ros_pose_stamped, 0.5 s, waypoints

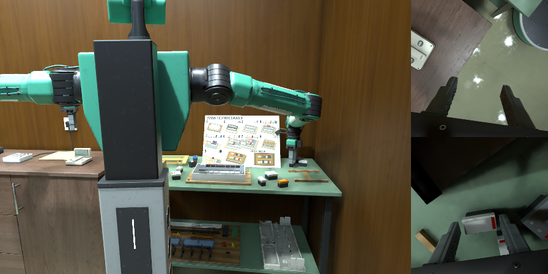R 544 -690 35, 0 0 -100, 84 -54 0, 56. L 440 412 257, 0 0 -100, -96 -27 0, 62. Base. Camera -892 -184 459, 98 -3 -20, -3 -100 -2
right_pose: {position: {x: 0.5444, y: -0.6897, z: 0.0354}, orientation: {x: -0.876, y: -0.482, z: 0.002, w: 0.001}}
right_gripper: {position: 0.0559}
left_pose: {position: {x: 0.4397, y: 0.4118, z: 0.2571}, orientation: {x: 0.797, y: -0.604, z: -0.003, w: 0.000}}
left_gripper: {position: 0.0619}
base: {forward: 0.0000, left: 0.0000, turn_left: 0.000}

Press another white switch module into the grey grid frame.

right_pose: {position: {x: 0.5439, y: -0.6890, z: 0.0417}, orientation: {x: -0.876, y: -0.482, z: 0.001, w: -0.001}}
right_gripper: {position: 0.0279}
left_pose: {position: {x: 0.4403, y: 0.4126, z: 0.2566}, orientation: {x: 0.797, y: -0.604, z: 0.000, w: 0.002}}
base: {forward: 0.0002, left: 0.0002, turn_left: 0.001}
